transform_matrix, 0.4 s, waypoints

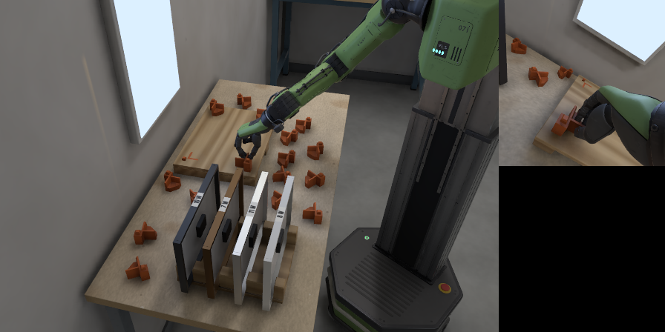R 417 -425 75, 10 1 -99, 52 -86 4, 6, tips 15 36 125, 24 58 125, 6 58 125, -10 43 56. Base. Camera 1201 396 972, -53 -55 -64, -72 70 0
matrix: 0.851 0.515 0.100 0.417 0.517 -0.856 0.012 -0.425 0.091 0.041 -0.995 0.075; gripper: 0.006; thumb: 0.015 0.036 0.125; index: 0.024 0.058 0.125; middle: 0.006 0.058 0.125; ring: -0.010 0.043 0.056
base: 0.000 0.000 0.000

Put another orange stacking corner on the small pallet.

matrix: 0.852 0.515 0.089 0.431 0.520 -0.854 -0.036 -0.435 0.057 0.077 -0.995 0.108; gripper: 0.023; thumb: 0.015 0.028 0.125; index: 0.024 0.065 0.125; middle: 0.006 0.066 0.125; ring: -0.010 0.040 0.063
